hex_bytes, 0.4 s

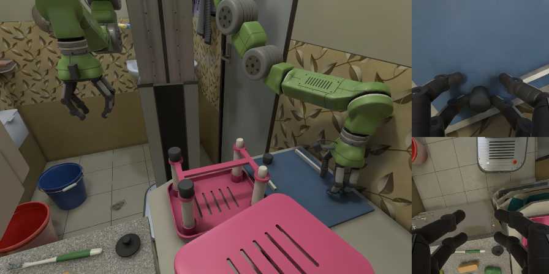R -302 255 521, 0 100 0, 98 0 18, 39, tips 18 -28 147, 18 27 146, -18 27 146, -18 -27 146. L 369 454 448, 0 100 0, 17 0 99, 48, tips 18 32 146, 18 -32 146, -18 -21 149, -18 21 148. Base. Camera 487, 0 55 84, 100 1 0

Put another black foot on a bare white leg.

8007FC801800800800AEF8008008008008008008008008008008008008467E97C48007FD8479E180080080080080080080082A7F18007E87F9800800800
